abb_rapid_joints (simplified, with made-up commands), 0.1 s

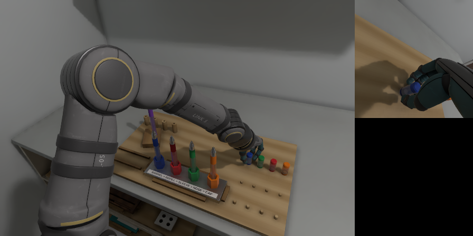R joints 165 -32 144 111 49 9 -27, 525 -149 834, 0 0 -100, 86 -50 0, 19, tips 12 24 104, 20 56 105, 5 55 105. Torso joints 492. Base. Camera 23 -215 1354, 69 42 -59, 46 -89 -9
MoveAbsJ [164.9,-32.4,143.8,110.8,49.4,9.1,-27.2], v10, fine, tool0;
g_MoveTo 19.2;
Set_thumb [12.3,23.6,104.2];
Set_index [20.3,55.8,105.1];
Set_middle [4.9,55.1,105.3];
Set_torso [491.9];
Set_base [0.0,0.0,0.0];

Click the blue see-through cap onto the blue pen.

g_MoveTo 12.8;
Set_thumb [12.3,25.7,104.2];
Set_index [20.3,51.8,105.1];
Set_middle [4.9,50.1,105.3];
